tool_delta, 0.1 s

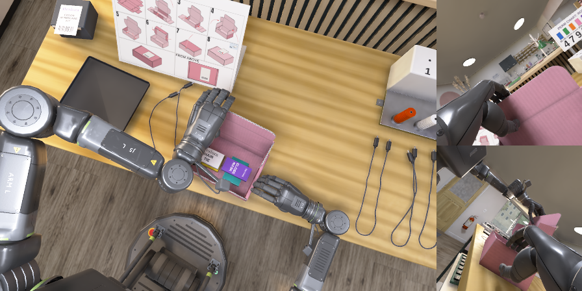R 115 903 66, -71 60 37, -54 -80 27, 41, tips 15 19 124, 21 74 126, 4 76 126, -12 75 122, -27 77 109. L 9 705 258, 31 74 60, -34 68 -65, 44, tips 15 -17 125, 21 -76 125, 4 -76 125, -13 -77 121, -28 -79 110. Base. Camera 1823, -1 97 23, 100 1 0

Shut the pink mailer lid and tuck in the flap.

R501496505502501501485t500500500i500497500m501490498r500500500l500500500 L500502499514499501498t500498500i500500500m500501500r500502500l500502500 B500500500
